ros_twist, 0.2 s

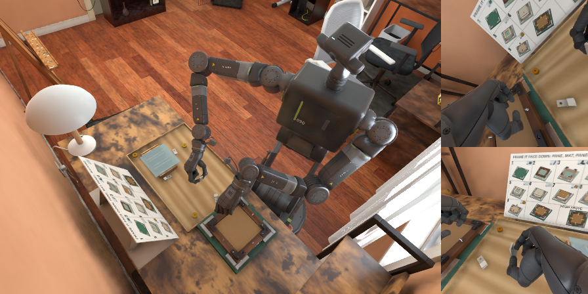R 405 -295 68, 15 58 -80, 97 -24 0, 4, tips 18 33 106, 19 59 108, 6 45 66, -10 42 59, -22 41 53. L 456 -123 89, 4 17 -98, -97 25 0, 10, tips 18 -29 106, 18 -65 108, 6 -44 74, -10 -40 66, -22 -39 59. Base. Camera 893 35 1145, -53 -27 -81, -56 82 8

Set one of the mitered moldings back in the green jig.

right_twist: {linear: {x: 0.000, y: 0.000, z: 0.000}, angular: {x: 0.00, y: 0.00, z: 0.00}}
right_gripper: {position: 0.000}
right_thumb: {thumb_x: 0.000, thumb_y: 0.000, thumb_z: 0.000}
right_index: {index_x: 0.000, index_y: 0.000, index_z: 0.000}
right_middle: {middle_x: 0.000, middle_y: 0.000, middle_z: 0.000}
right_ring: {ring_x: 0.000, ring_y: 0.000, ring_z: 0.000}
right_little: {little_x: 0.000, little_y: 0.000, little_z: 0.000}
left_twist: {linear: {x: -0.001, y: 0.002, z: -0.090}, angular: {x: 0.00, y: 0.00, z: 0.00}}
left_gripper: {position: 0.010}
left_thumb: {thumb_x: 0.000, thumb_y: 0.000, thumb_z: 0.000}
left_index: {index_x: 0.000, index_y: 0.000, index_z: 0.000}
left_middle: {middle_x: 0.000, middle_y: 0.000, middle_z: 0.000}
left_ring: {ring_x: 0.000, ring_y: 0.000, ring_z: 0.000}
left_little: {little_x: 0.000, little_y: 0.000, little_z: 0.000}
cmd_vel: {linear: {x: 0.000, y: 0.000}, angular: {z: 0.00}}
